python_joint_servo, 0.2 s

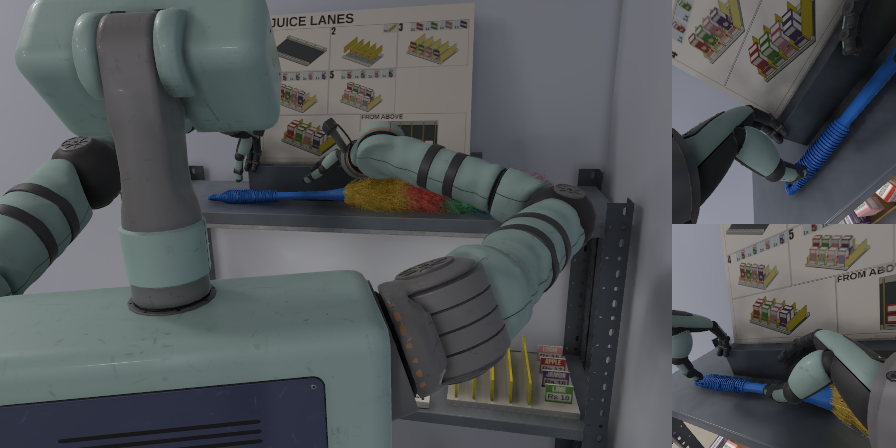R joints 74 67 -51 103 68 -51 121, 590 -151 440, 41 76 -50, 91 -40 13, 36, tips 13 15 104, 18 64 105, 3 63 105. L joints 111 14 -69 30 98 -80 39, 648 -24 443, 18 13 -97, -92 38 -12, 44, tips 13 -9 105, 17 -67 105, 3 -65 104. Torso joints 388. Base. Camera -430 -94 648, 95 -9 -29, -11 -99 -4
right.servo_j([1.290, 1.171, -0.886, 1.799, 1.180, -0.899, 2.119])
right.gripper.move(0.036)
right.move_thumb(0.013, 0.015, 0.104)
right.move_index(0.018, 0.064, 0.105)
right.move_middle(0.003, 0.063, 0.105)
left.servo_j([1.943, 0.247, -1.206, 0.516, 1.709, -1.400, 0.677])
left.gripper.move(0.044)
left.move_thumb(0.013, -0.009, 0.105)
left.move_index(0.017, -0.067, 0.105)
left.move_middle(0.003, -0.065, 0.104)
torso.move(0.388)
base.move(0.000, 0.000, 0.000)

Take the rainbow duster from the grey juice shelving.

right.servo_j([1.291, 1.166, -0.888, 1.787, 1.186, -0.894, 2.106])
right.move_middle(0.003, 0.064, 0.106)
left.servo_j([1.947, 0.205, -1.197, 0.429, 1.718, -1.391, 0.623])
left.gripper.move(0.050)
left.move_index(0.018, -0.071, 0.105)
left.move_middle(0.004, -0.073, 0.106)
